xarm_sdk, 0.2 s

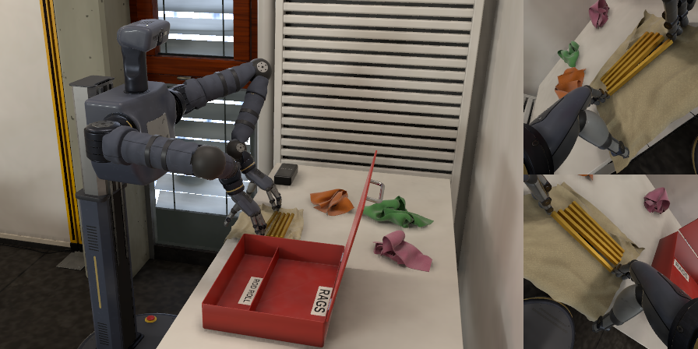R 385 40 829, -24 -8 -97, 96 14 -25, 96, tips 15 -12 123, 20 105 124, 4 106 125, -13 107 121, -28 104 102. L 370 250 818, -5 5 -100, -100 3 5, 96, tips 15 12 123, 20 -107 124, 3 -107 125, -13 -107 122, -28 -104 102. Base. Camera 1031 -1624 1747, -31 87 -38, 94 33 0
right.set_servo_cartesian([385.3, 40.3, 829.2, -165.7, 2.8, 99.0])
right.set_gripper_position(850)
right.move_thumb(15.4, -11.9, 122.8)
right.move_index(20.4, 105.5, 124.3)
right.move_middle(4.0, 106.4, 125.3)
right.move_ring(-12.6, 106.6, 121.4)
right.move_little(-28.1, 104.2, 102.3)
left.set_servo_cartesian([370.4, 250.4, 817.7, 177.0, 2.7, -92.1])
left.set_gripper_position(850)
left.move_thumb(15.2, 12.3, 122.9)
left.move_index(20.5, -106.8, 123.7)
left.move_middle(3.5, -106.6, 125.1)
left.move_ring(-12.9, -107.4, 122.0)
left.move_little(-28.3, -104.2, 102.3)
base.move(0.0, 0.0, 0.0)

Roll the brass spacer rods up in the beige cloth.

right.set_servo_cartesian([386.0, 43.5, 840.1, -165.8, 2.4, 99.7])
right.move_thumb(15.4, -12.3, 123.7)
right.move_index(24.5, 106.6, 123.2)
right.move_middle(4.3, 106.2, 125.0)
right.move_ring(-12.4, 106.6, 121.2)
right.move_little(-28.5, 104.5, 102.0)
left.set_servo_cartesian([372.0, 247.2, 828.5, 177.0, 2.5, -92.9])
left.move_thumb(15.0, 12.0, 122.6)
left.move_index(24.8, -109.3, 123.1)
left.move_middle(3.3, -106.6, 125.2)
left.move_little(-27.7, -104.1, 102.2)
